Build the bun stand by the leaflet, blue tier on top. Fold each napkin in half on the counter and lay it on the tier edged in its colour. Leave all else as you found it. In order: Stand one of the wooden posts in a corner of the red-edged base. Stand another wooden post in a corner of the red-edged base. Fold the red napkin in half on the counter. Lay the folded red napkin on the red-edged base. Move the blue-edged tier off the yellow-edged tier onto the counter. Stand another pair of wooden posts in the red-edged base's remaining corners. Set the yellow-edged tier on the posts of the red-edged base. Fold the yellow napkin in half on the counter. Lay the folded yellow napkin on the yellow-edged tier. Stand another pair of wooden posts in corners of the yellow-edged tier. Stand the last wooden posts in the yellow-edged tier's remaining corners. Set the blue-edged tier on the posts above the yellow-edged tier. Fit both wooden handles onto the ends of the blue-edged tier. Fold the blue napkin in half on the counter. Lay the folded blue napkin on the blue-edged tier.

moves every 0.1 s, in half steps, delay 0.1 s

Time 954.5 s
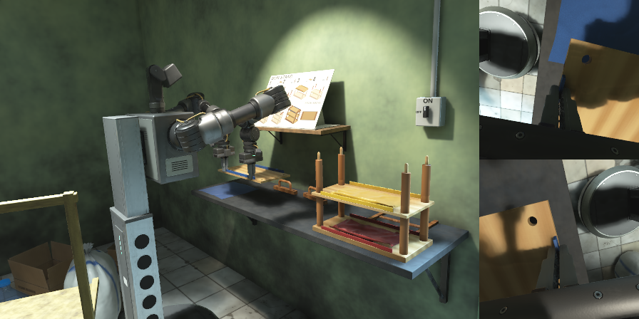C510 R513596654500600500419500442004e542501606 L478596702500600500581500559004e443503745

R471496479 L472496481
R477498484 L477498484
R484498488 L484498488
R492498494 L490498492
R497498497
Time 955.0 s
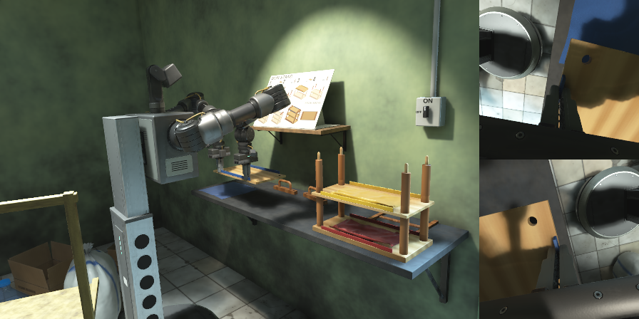C510 R508595650500600500419500442004e542501606 L473595698500600500581500559004e443502745

hold
L500498500
hold
B495500499
B483500499
B469500500
R492492494501500496500 B461500500
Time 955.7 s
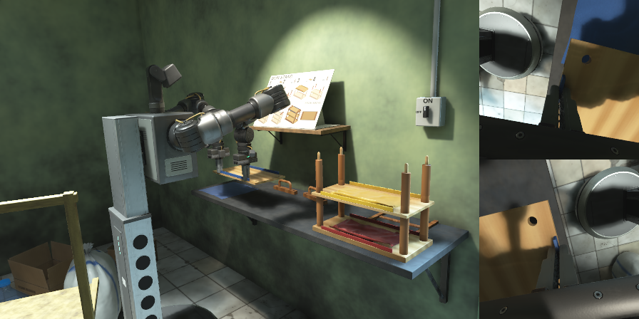C510 R506596648499600500419499442004e537501602 L471596696499600499581501558004e437502741

B464500500
B477500500
L506502507502500499500
hold
hold
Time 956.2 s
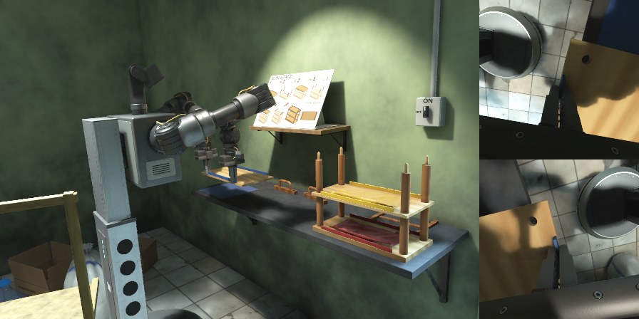C510 R494595640501600501419501442004e528501596 L459595688501600500581499558004e429502735

hold
hold
hold
R502500499
L505502503
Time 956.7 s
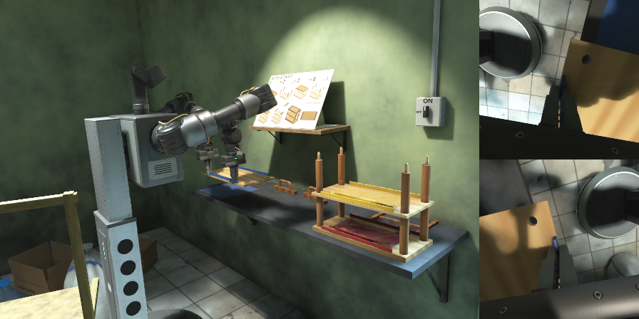C510 R494595640501600500419501442004e528501596 L459595688501600500581499558004e429502735

hold
hold
hold
R498492499 L498492499
R500484500e500484500 L500484500e500484500
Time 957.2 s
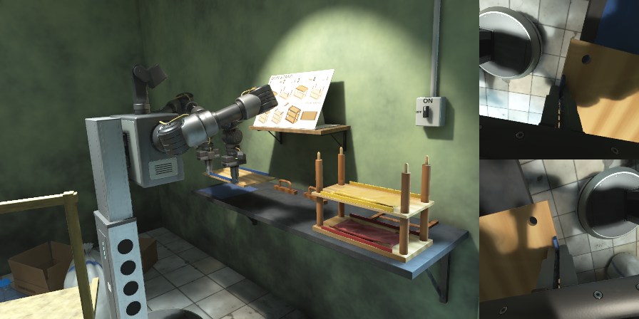C510 R494595640500600500419501442004e528500596 L460595688501600500581499558004e429502735

R500472500e500472500 L501472502e500472500
R500460500e500460500 L500460500e500460500
R498450499e499452498 L498450499e498452499
R500448500e499450496 L500448500e498450499
R500454500e499456498 L500454500e498456501
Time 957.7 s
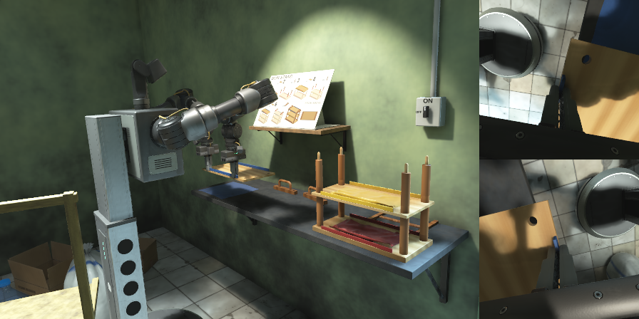C510 R494586640500600500419500442004e528491596 L460587688501600500581499558004e429493735

R500460500e500460500 L500460500e500460500
R500462500e500460500 L500462500e500460500
R500462500e500462500 L500462500e500462500
R500464500e500462500 L500464500e500464500
R499462498e500462500 L500462500e500462500
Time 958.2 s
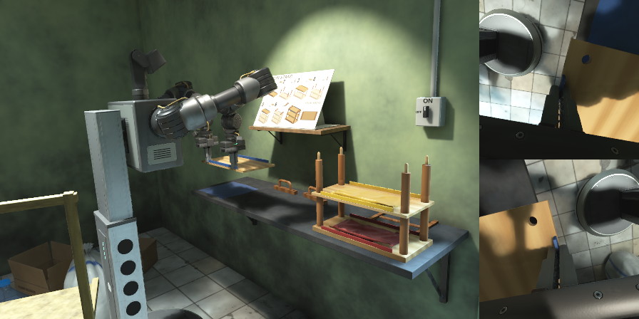C510 R494576640500600500419500442004e528482596 L460576688501600500581500558004e428484735

R500462500e500460500 L500462500e500460500
R500462500e500462500 L500462500e500460500
R500462500e500462500 L500462500e500462500
R498464499e500464500 L499464498e500462500
R499466498e500464500 L499466498e500464500
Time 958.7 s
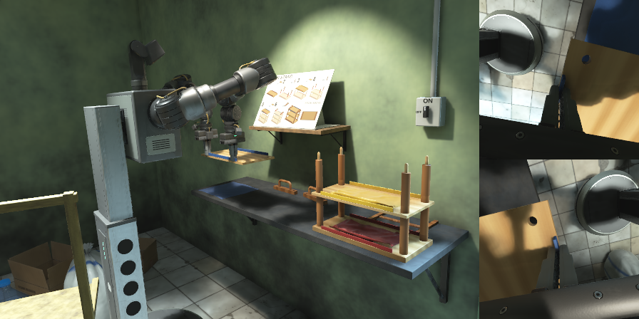C510 R495568640500600500419500442004e528473596 L460568688501600500581500558004e428474735

R500468500e501466502 L499468498e500466500
R500464500e500462500 L500464500e500464500
R498466501e501464502 L500464500e501464502
R498462501e500462500 L498462501e500460500
R500462500e500462500 L500462500e500460500
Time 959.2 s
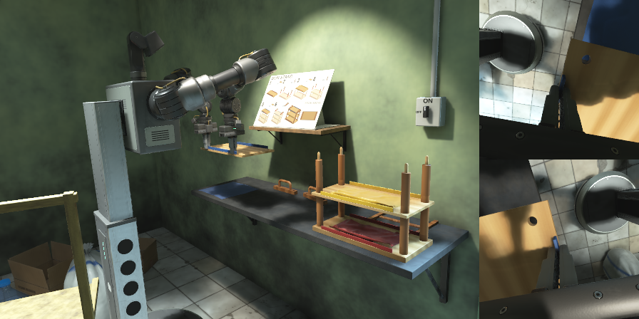C510 R494559640500600500419500442004e528464596 L460559688500600500581500558004e429466735

R500462500e500460500 L500462500e500462500
R499462498e500462500 L500464500e500464500
R499464498e500464500 L499464498e500464500
R500464500e500462500 L500462500e500462500
R500462500e500462500 L500462500e500460500
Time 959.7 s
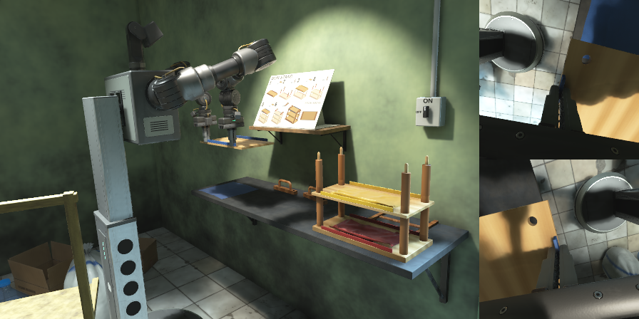C510 R495550640500600500419500442004e528455596 L460550688501600500581500558004e429457735

R500462500e500462500 L500462500e500462500
R498470501e501468502 L498470501e501468502
R498480501e501476504 L498480501e504476501
Re502488506 Le504488501
hold
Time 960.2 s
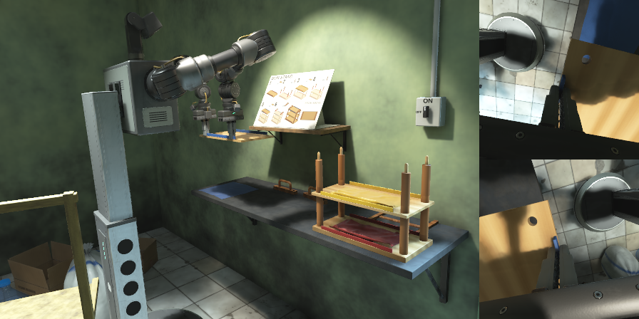C510 R494543640500600500419500442004e529449596 L460543688501600500581499558004e429451735

hold
hold
R499496498 L499496498
hold
B500500497
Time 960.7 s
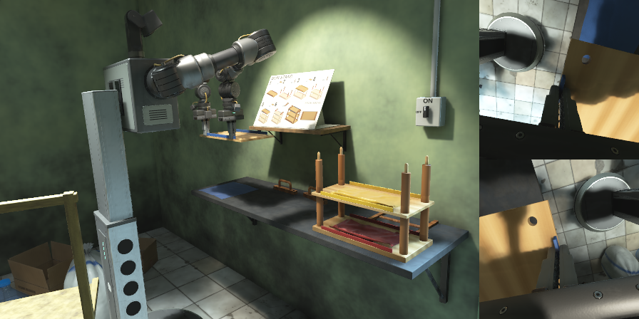C510 R495544640500600500419500442004e529449596 L460544688501600500581500558004e429451735

B500500492
B500500484
B500500476
B500500468
R501498496 B500500462
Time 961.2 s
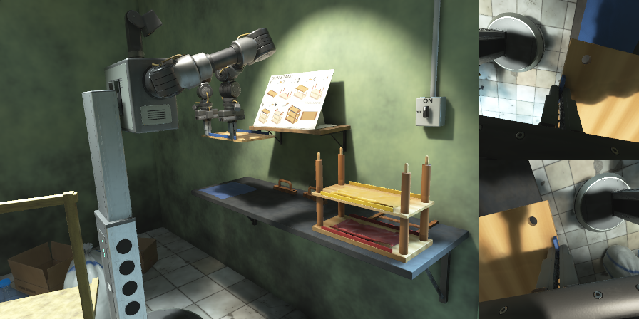C510 R497544633501600500415500447004e528449587 L465544684501600500585500553004e438451733

B500500456
L501498498 B500500450
B500500444
B500500438
B500500433
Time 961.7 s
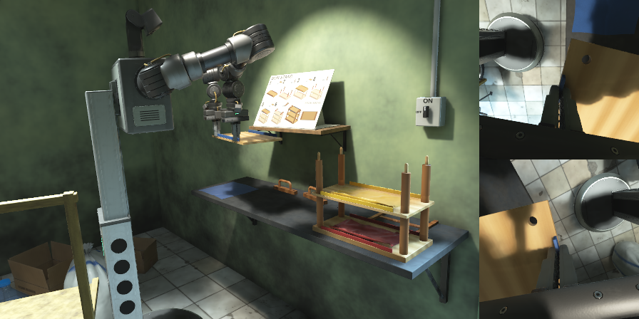C510 R500544615500600500407500462004e522449562 L478544670501600500593500538004e462451721

R499496496 B500500429
B500500425
B500500422
B500500419
B500500417
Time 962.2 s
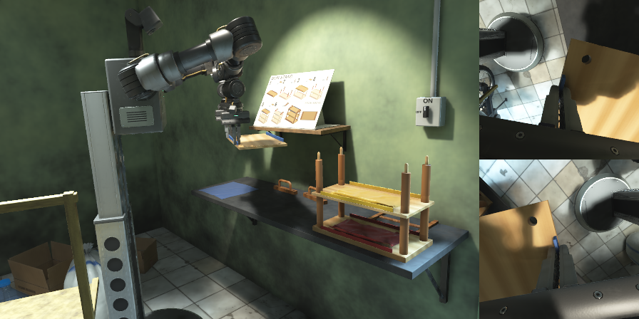C510 R499543582500600500400500492004e505449527 L494544641500600500600500508004e492451697

B500500415
R498498499501500498500 B500500414
B500500414
B500500414
B500500416
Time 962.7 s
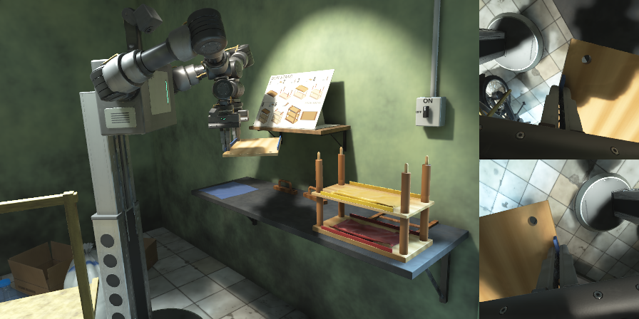C510 R487544550501600500403501524004e476449496 L501544608500600500597500477004e516451662

B500500416
B500500420
B500500423
B500500426
B500500430
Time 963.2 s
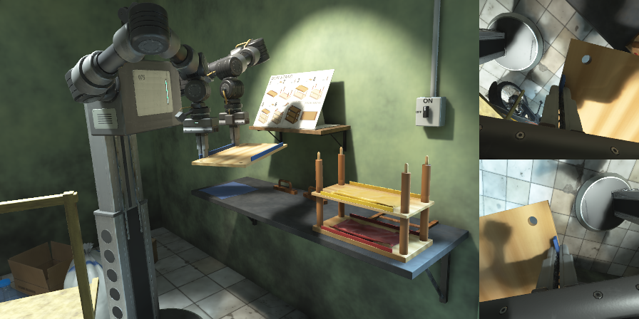C510 R469544527500600500413501549004e441449477 L498544579500600500587500452004e528451623

B500500436
R501496502 B500500441
B500500446
B500500453
B500500459
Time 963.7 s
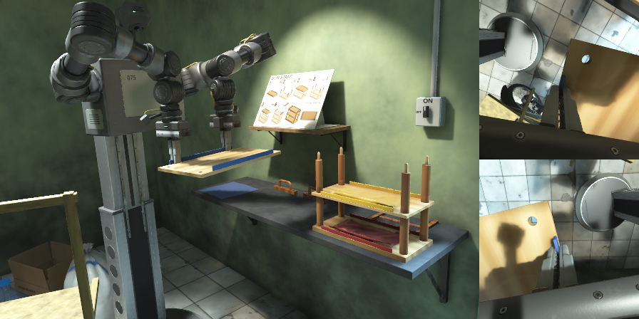C510 R450544512500600499426501567004e413449469 L490544556500600500575499433004e529451594

R501498502 B500500466
B500500472
L501498504 B500500479
B500500487
R503496503
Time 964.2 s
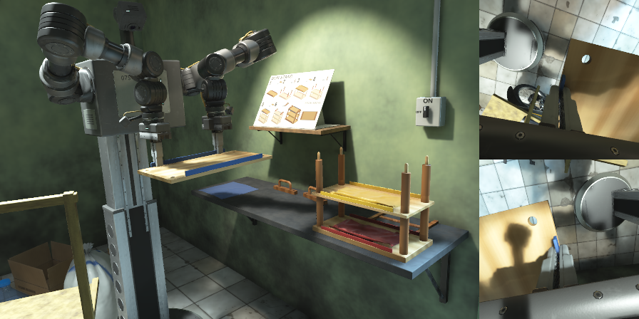C510 R440544507500600499433501574004e400449468 L484544546500600500567499426004e528451582

L503498503500500500500 B503500499
B508500500
B514500500
B519500500
B525500500
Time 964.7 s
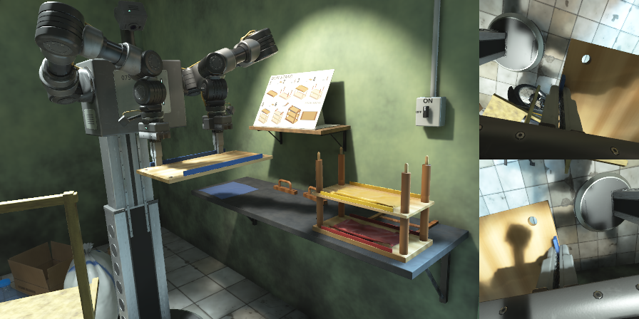C510 R442543504500600499434501575004e404449464 L487543544500600500567500425004e531451578

B532500500
B537500501
B543500500
B547500500
B552500500
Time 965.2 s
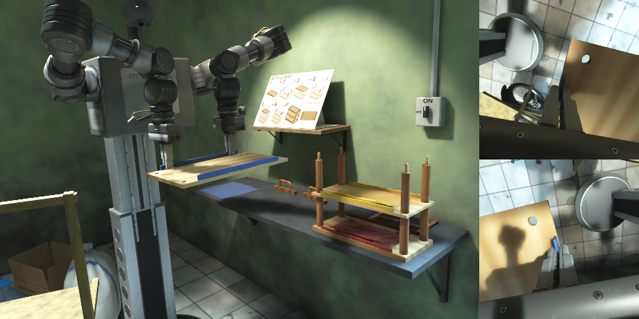C510 R457543488500600499434501575004e417449449 L501543527500600500567500425004e545451562

B556500500
R501500498 B559500500
B563500500
L500498500498500499500 B566500499
B568500499
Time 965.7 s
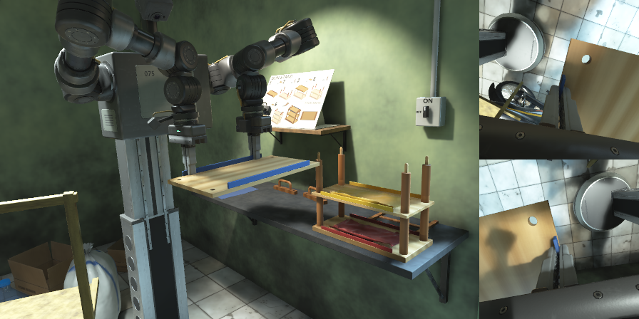C510 R476543467500600499434501575004e438449425 L520543506500600500566500425004e566451538

B570500500
B571500500
B572500499
B572500499
B572500500
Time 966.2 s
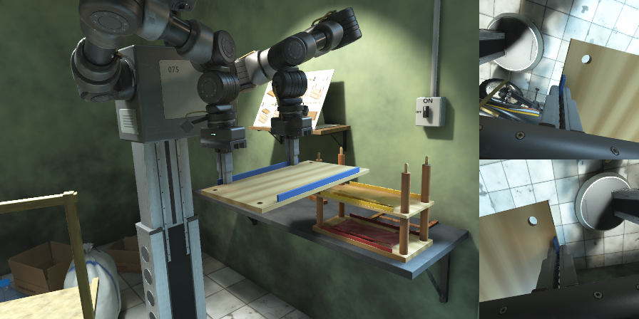C510 R503543435500600499434501575004e463449397 L548544474500600500566500425004e591451510

B571500500
B570500500
B568500499
B564500500
B563500500
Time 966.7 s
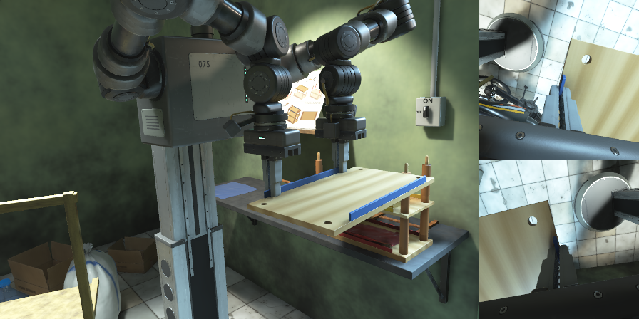C510 R525544410500600500434501575004e488449369 L570544449500600500566500425004e616451482

B559500500
B556500499
B552500499
B548500500
B542500500
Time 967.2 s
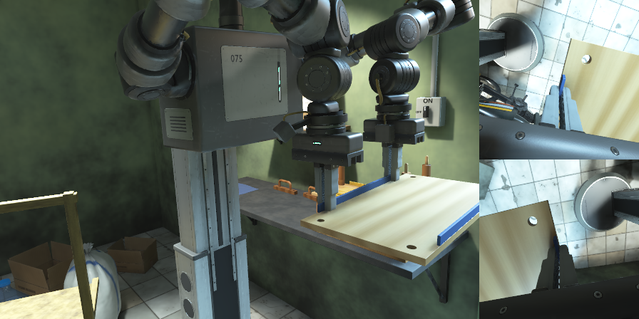C510 R547544386500600500434501575004e507449348 L591544425500600500566500425004e635451460

B537500500
B531500500
B526500500
B520500500
B514500500
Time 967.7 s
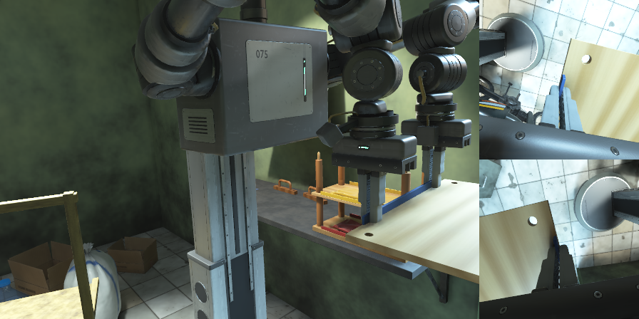C510 R557544375500600500434500575004e517449336 L601544414500600500566500425004e645451448

B507500500
B502500501
B500500505
B500500512
B500500521
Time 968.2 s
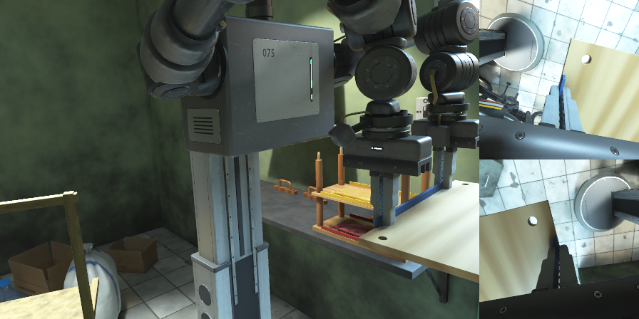C510 R559543373500600500433501574004e520449334 L603543413500600500567499426004e647451449

B500500528
L504500501 B500500534
B500500541
R501496504 B500500546
L499496504 B500500553
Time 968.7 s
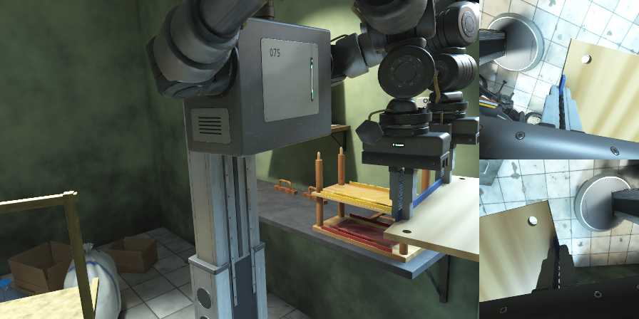C510 R572544380500600500423501564004e539449337 L611544426500600500577500436004e649451467

B500500558
L501498502 B500500564
B500500568
B500500572
L499498502 B500500576
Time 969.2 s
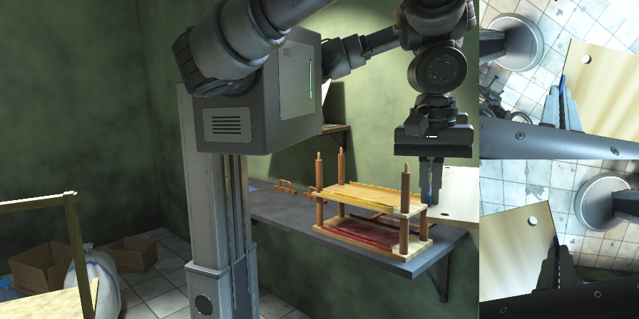C510 R592544397500600500410501544004e569449347 L618544451500600500590500456004e645451500

R499498502 B500500579
B500500581
B500500583
B500500586
B500500587
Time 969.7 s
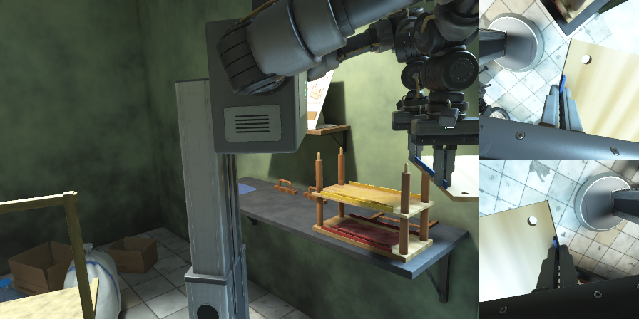C510 R608544422501600500402501519004e604449370 L619544480500600500598500481004e630451538

B500500588
B500500586
B500500585
B500500583
B500500582
